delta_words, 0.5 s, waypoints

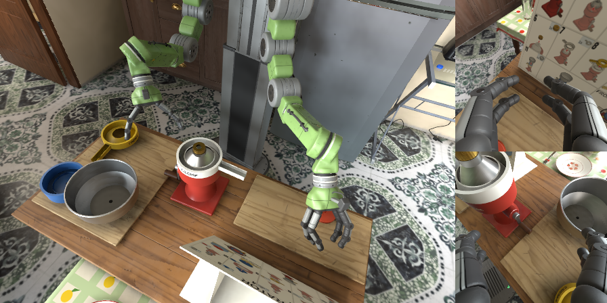R -206 626 605, 21 79 -58, -94 0 -34, 126, tips 19 -87 138, 18 87 139, -18 87 138, -18 -87 138. L 297 657 262, 11 71 -70, -99 0 -15, 40, tips 18 28 147, 18 -28 147, -18 -28 146, -18 28 146. Base. Camera 807, 4 76 65, 100 -5 0

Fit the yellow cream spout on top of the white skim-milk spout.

R left 65 down 38 away 55 tipaway 1 cw 35t500499500i500500500m500500500r500500500 L right 0 open 1t500500500i500500500m500499500r500500500 B500500500
